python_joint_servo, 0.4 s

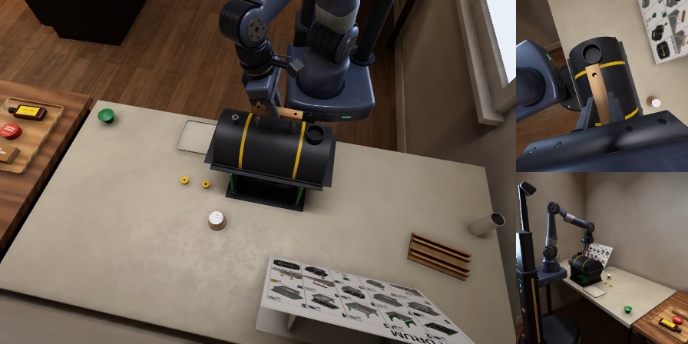R joints 42 12 99 17 80 -126, 337 -161 1080, 7 32 -94, 98 -18 1, 23. Torso joints 521. Base. Camera 799 -197 1630, -47 0 -88, -3 100 1
arm.servo_j([0.726, 0.210, 1.723, 0.294, 1.389, -2.192])
arm.gripper.move(0.023)
torso.move(0.521)
base.move(0.000, 0.000, 0.000)

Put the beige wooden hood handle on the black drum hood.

arm.servo_j([0.726, 0.225, 1.739, 0.296, 1.359, -2.201])
arm.gripper.move(0.000)
